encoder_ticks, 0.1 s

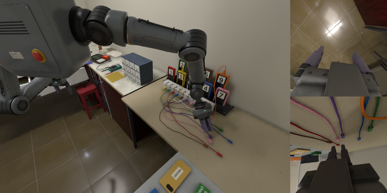R joints 22 80 -78 71 -70 -20 58, 53 -725 58, -61 -35 -71, 50 -86 0, 18. L joints -31 -2 8 129 14 -98 -22, 247 304 85, 0 0 -100, 0 -100 0, 94. Torso joints 487. Base. Camera -455 -503 672, 76 18 -62, 19 -98 -5
2293,2958,1160,2857,1246,1821,2704,18,1698,2023,2136,3514,2213,929,1797,94,487,0,0,2048

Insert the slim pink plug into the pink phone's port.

2279,2942,1153,2824,1273,1832,2691,18,1698,2023,2136,3514,2213,929,1797,94,487,0,0,2048
